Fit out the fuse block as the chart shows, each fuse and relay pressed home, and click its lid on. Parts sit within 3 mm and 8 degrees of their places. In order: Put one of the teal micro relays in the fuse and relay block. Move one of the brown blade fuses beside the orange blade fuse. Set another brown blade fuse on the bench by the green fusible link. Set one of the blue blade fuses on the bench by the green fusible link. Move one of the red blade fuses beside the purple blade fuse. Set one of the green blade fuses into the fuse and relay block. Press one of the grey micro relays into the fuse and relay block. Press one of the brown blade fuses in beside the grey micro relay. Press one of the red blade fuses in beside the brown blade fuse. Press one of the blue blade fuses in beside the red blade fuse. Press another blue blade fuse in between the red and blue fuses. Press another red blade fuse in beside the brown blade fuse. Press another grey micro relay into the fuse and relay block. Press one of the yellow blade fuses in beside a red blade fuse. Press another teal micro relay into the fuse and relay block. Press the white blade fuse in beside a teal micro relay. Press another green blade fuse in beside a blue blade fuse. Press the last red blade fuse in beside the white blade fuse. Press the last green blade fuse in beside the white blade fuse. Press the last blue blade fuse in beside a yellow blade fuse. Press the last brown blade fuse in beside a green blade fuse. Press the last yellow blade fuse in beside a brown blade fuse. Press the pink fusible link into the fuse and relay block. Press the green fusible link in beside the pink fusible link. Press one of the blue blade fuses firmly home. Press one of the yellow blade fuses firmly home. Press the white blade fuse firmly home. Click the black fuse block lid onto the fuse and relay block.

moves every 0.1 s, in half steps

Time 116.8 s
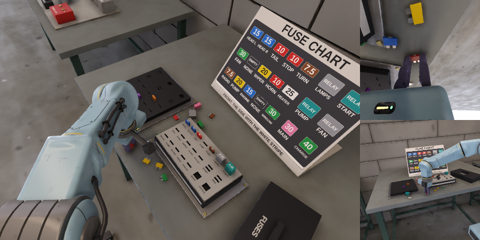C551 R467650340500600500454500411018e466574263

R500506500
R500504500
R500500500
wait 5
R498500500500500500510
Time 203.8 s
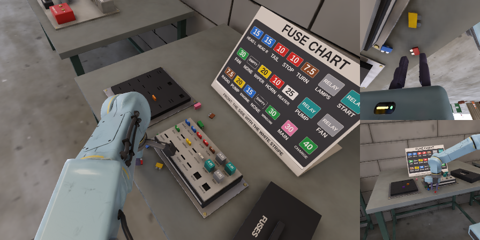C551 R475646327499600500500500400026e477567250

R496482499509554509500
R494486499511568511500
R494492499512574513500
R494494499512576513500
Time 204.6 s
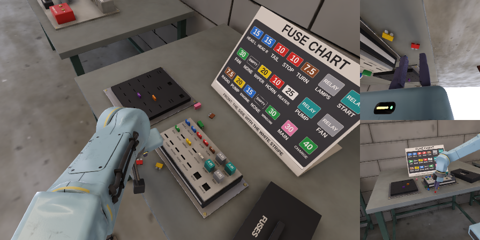C551 R473642327494597525409505459026e473563239

R498500502512570513500
R500502500509562511500
R500508502505538507500
R500512500502516502500
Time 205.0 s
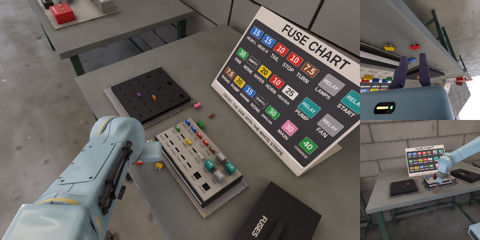C551 R473643328498595532400500494026e471562236

hold
hold
hold
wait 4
R500514502502502500500
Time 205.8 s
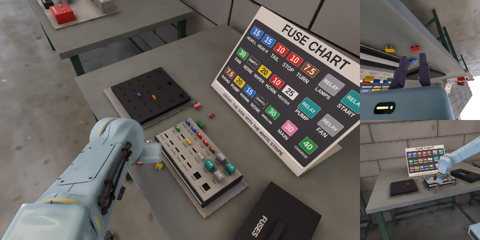C551 R473644327499595532400500495026e471562236

R498528502502504500500
R498528500
R500522500
R500516500
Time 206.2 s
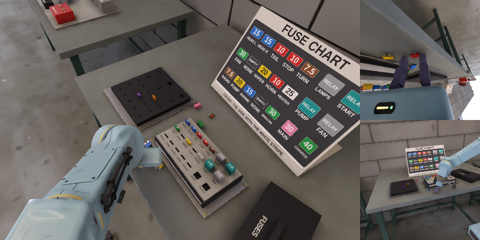C551 R473649328499594533400500497026e471562239

R500510500500500500493
hold
R502500500
R502500500500500500493
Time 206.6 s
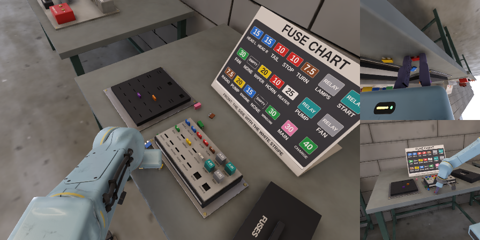C551 R473650328499594533400500497019e471563239

hold
hold
R500500500500500500490
hold
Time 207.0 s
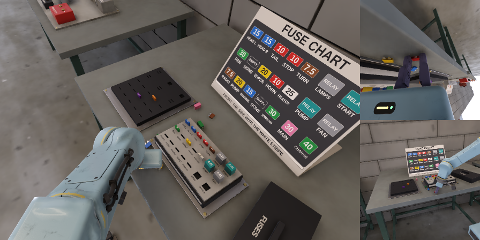C551 R473650328499594533400500497018e471563239

hold
R502480500
R504458500498498500500
R510446499488482499500
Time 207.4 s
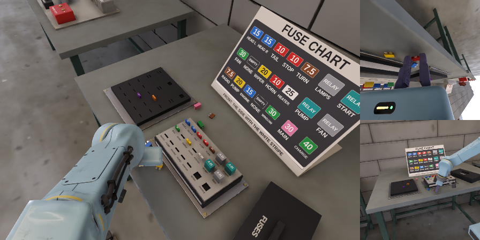C551 R474646327499594533400500497018e471562237

R518448500473464497500
R524456501465452494500
R528466501463448491500
R536472500462444483500e505522558
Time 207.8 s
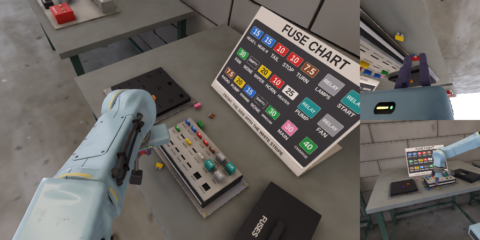C551 R478637327496599513405500470018e474564244

R538478499461442479500
R538482501463440474500
R542486501464438470500
R542488501467438464500
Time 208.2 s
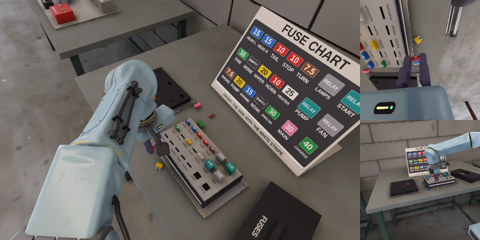C551 R486632327513598486427500431018e474569255

R543490503473438459500
R545492503478438456500
R545492503482438456500
R545494505488436453500
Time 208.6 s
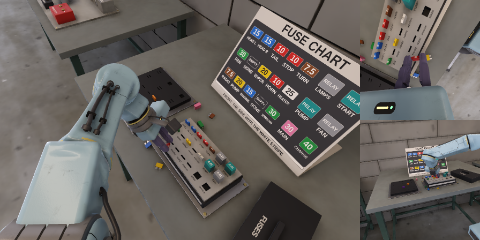C551 R497629328554583484472500404018e471570256

R545496505494436452500
R545498505502436451500
R543500507506438453500
R541502507510440454500
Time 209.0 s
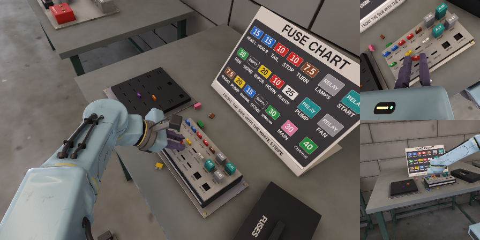C551 R506629329578561511513501401018e469565246

R539506507515442460500
R533512504514452470500
R525518503511464478500e501496488
R512522502507480489500
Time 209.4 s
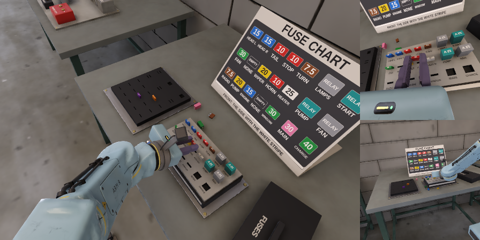C551 R515630330580534549552501415018e470563241

R502522500
hold
hold
hold
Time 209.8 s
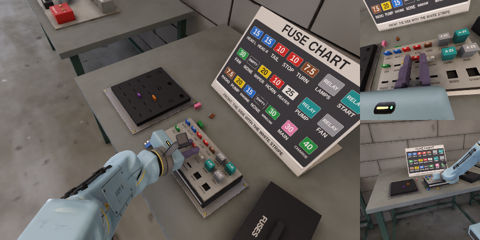C551 R515633330579533552554501416018e470563242

hold
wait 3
R500504500500498498500
R500506500
R502508500
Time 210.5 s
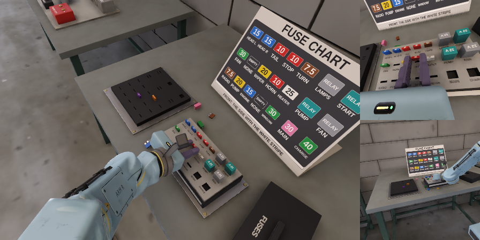C551 R515634330579532552555500417018e470564242

R500508500
R500510500
R502512502
R502518502
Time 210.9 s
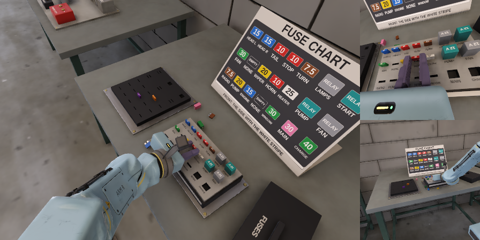C551 R515635330579531553555501417018e470564243

R504522503
R504520503
hold
hold
hold
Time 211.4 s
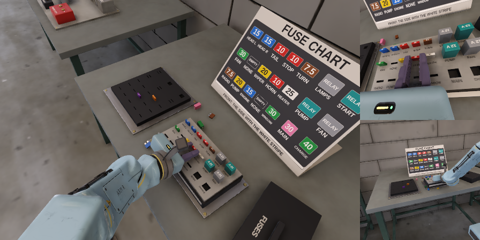C551 R515637330579531553555501417018e470564245

R500508500498500500500
R496504497500500500510
R493502495
R491502493
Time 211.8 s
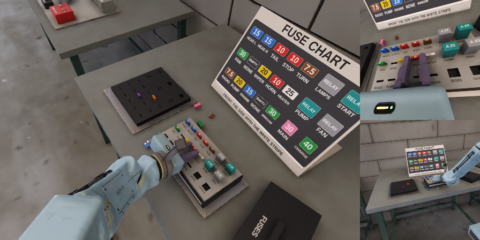C551 R515636330580530553555501416021e470564244

R489502493
hold
R498498498500500502491
hold
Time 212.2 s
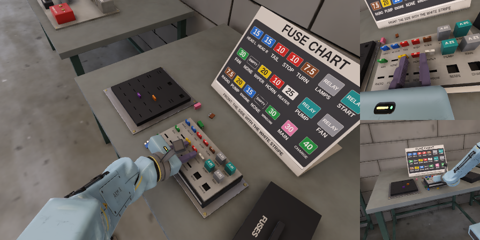C551 R514637329579531553555501417026e470564243

hold
hold
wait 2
R498494498
R496486497500500500505
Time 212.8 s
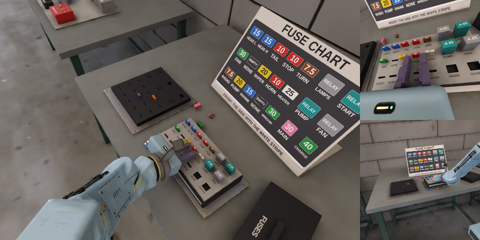C551 R514636329579531553555502417019e470564243

R494472497
R494464497500502502500
R490470503501512510500
R485480510505524522504
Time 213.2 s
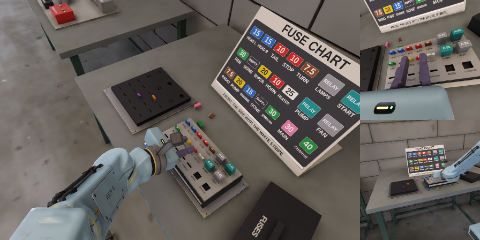C551 R512629329580535548550505413026e469562238

R476488521508538535500
R471492524512548545500
R465498528512552549500
R464500531512554551500
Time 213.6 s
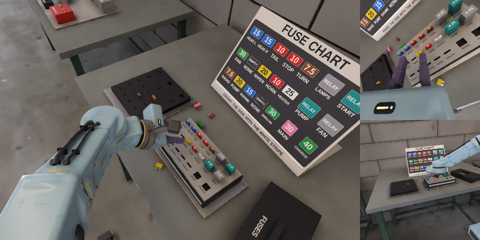C551 R505628335578559523511524404028e468565246

R464502531512552551500
R464502533512552551500
R464502533512554551500
R464506535512554551500
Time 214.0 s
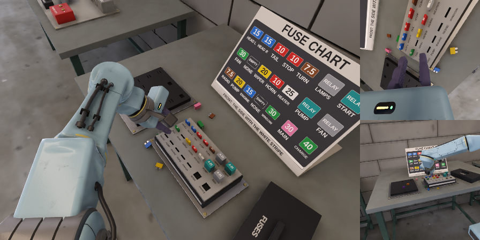C551 R496628342555584503462528412028e470571258

R464506535514552549500
R464508537514552549500
R464512535512554551500
R466518536512552549500
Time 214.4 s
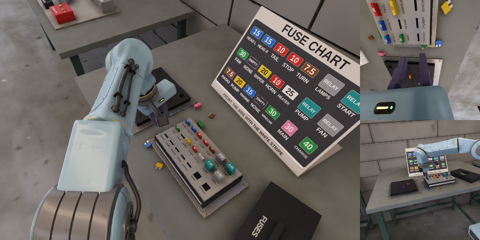C551 R488630350520598497423513438028e474578269

R470526532511544541500
R475534525510534531500
R488530516504518518500
R497522504501506506500
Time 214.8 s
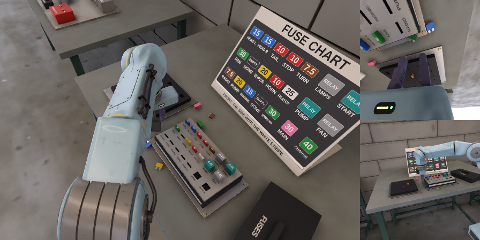C551 R484636354500600499410500456028e478582273

R500512500
hold
hold
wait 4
R505516491
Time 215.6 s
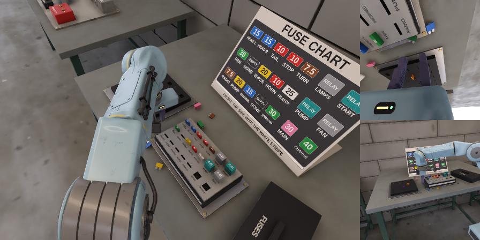C551 R484637354500600500410500456028e479582273

R510534483500498500500
R511538478
R510538481500498500500
R506530487
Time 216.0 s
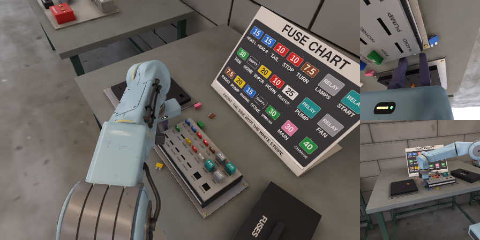C551 R486644351500600500411500455028e480579270

R503522496
R500514500
R500510502500500498497
hold
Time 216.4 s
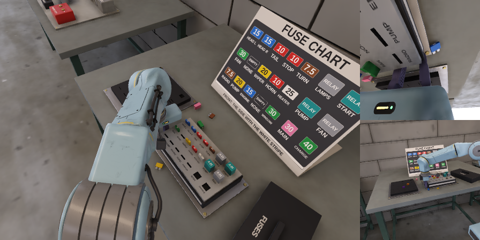C551 R486649350500600500411500455028e480580270

R502502500
R502500500500500500493
hold
hold
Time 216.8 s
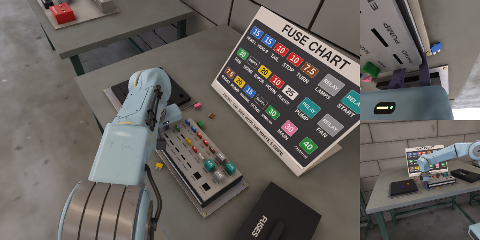C551 R487649350501600500411500455027e480580270

hold
R500500500500500500496
hold
hold
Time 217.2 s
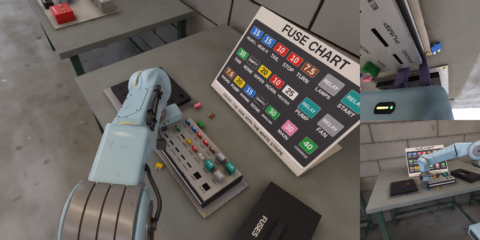C551 R487649350501600500411500455021e480580270

R500500500500500500490
R500500500500500500490
R500500500500500500490
hold
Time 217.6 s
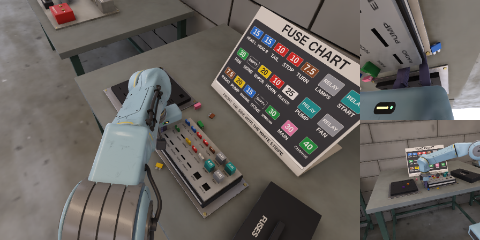C551 R487649350501600500411500455020e480580270

hold
hold
R499478504500498500500
R496456513500496500500
R481456539500490500500
